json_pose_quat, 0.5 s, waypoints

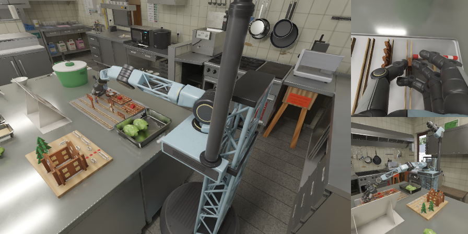R 1164 -65 47, 64 -5 -77, -6 -100 1, 4, tips 0 -14 177, 30 33 178, 0 13 179, -30 -19 145. Base. Camera -221 695 794, 47 -68 -57, -81 -59 3
{"arm": {"position": [1.164, -0.065, 0.047], "rotation": [0.016, 0.940, -0.025, 0.340], "gripper": 0.004, "thumb": [0.000, -0.014, 0.177], "index": [0.030, 0.033, 0.178], "middle": [0.000, 0.013, 0.179], "ring": [-0.030, -0.019, 0.145]}, "base": [0.000, 0.000, 0.000]}

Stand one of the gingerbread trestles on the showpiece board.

{"arm": {"position": [1.163, -0.065, 0.089], "gripper": 0.000, "thumb": [0.000, -0.009, 0.175], "middle": [0.000, 0.005, 0.176], "ring": [-0.030, -0.019, 0.146]}}
